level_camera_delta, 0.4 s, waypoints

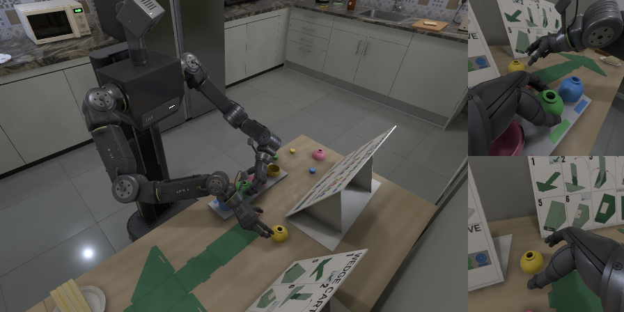R 104 728 530, 69 71 17, 24 0 -97, 77, tips 13 -6 104, 20 84 105, 5 84 105, -8 34 55, -18 32 50. L 41 741 699, -71 66 -24, -33 -1 95, 50, tips 14 -7 105, 20 -68 105, 6 -71 105, -9 -36 47, -18 -35 43. Base. Camera 796, 0 65 76, 100 0 0

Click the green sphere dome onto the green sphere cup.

R500500500500500500499m500499500r500500501l500500500 L499512500500500500484t503451482i497525494m498528491r500501500l500500500 B500500500
